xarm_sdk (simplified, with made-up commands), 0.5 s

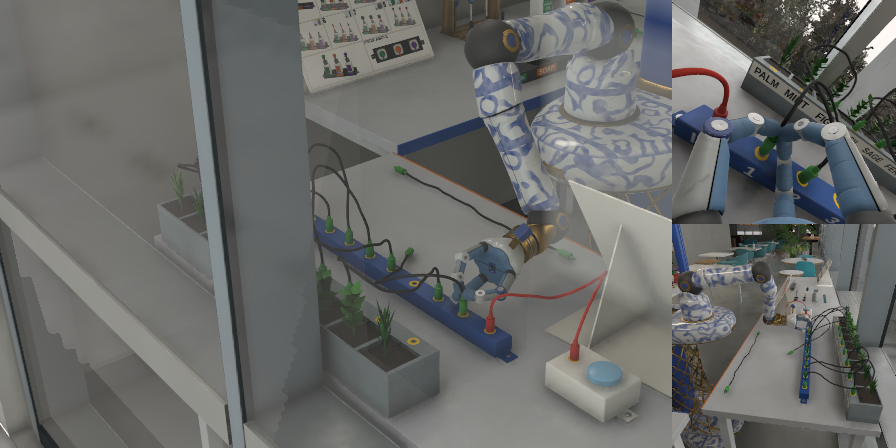R 634 223 73, 98 16 -11, 17 -98 6, 2, tips 0 -13 133, 0 2 133, -10 6 132. Base. Camera 1644 1355 1013, -50 -73 -47, -81 59 -5
arm.set_servo_cartesian([634.2, 222.6, 73.3, 150.8, -82.9, 38.6])
arm.set_gripper_position(11)
arm.move_thumb(0.0, -13.0, 133.3)
arm.move_index(0.3, 2.1, 133.2)
arm.move_middle(-9.8, 6.1, 131.7)
base.move(0.0, 0.0, 0.0)

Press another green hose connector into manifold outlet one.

arm.set_servo_cartesian([632.1, 221.9, 70.4, 126.4, -78.2, 63.6])
arm.set_gripper_position(0)
arm.move_thumb(0.0, -2.3, 126.3)
arm.move_index(-12.6, -6.8, 121.2)
arm.move_middle(0.2, -0.7, 123.7)
base.move(0.1, 0.1, 0.0)
